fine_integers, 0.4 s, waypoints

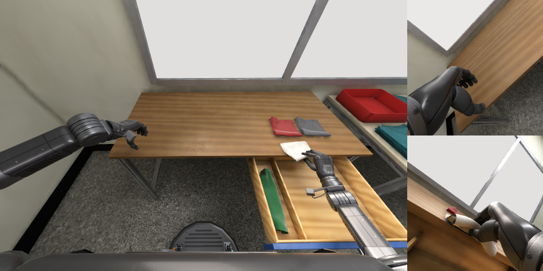R 440 -507 869, 82 0 -57, 57 0 82, 0, tips 15 37 125, 21 52 126, 4 52 127, -13 48 122, -27 49 109. L 439 271 993, 8 -2 -100, -97 21 -8, 56, tips 15 -11 125, 21 -82 125, 4 -83 126, -13 -83 121, -27 -85 109. Base. Head 0 49. Camera 71 -1 1446, 66 0 -75, 0 -100 0
43985,-50712,86915,16439,16399,8531,37,1470,3656,12532,2056,5225,12599,398,5161,12692,-1259,4841,12221,-2732,4902,10922,43925,27101,99339,-19405,24007,-1004,5594,1506,-1136,12453,2118,-8191,12549,390,-8269,12566,-1302,-8310,12145,-2725,-8517,10919,0,0,0,-14,8487

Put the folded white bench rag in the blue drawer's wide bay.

41024,-50655,89259,17926,17166,7148,0,1774,6287,11486,1966,3861,12035,472,4179,12208,-1293,4737,12192,-2797,4938,10915,43892,27113,99359,-19413,24014,-1007,5598,1514,-1122,12452,2112,-8179,12550,393,-8285,12569,-1299,-8327,12147,-2714,-8515,10920,3,-11,7,-12,8481
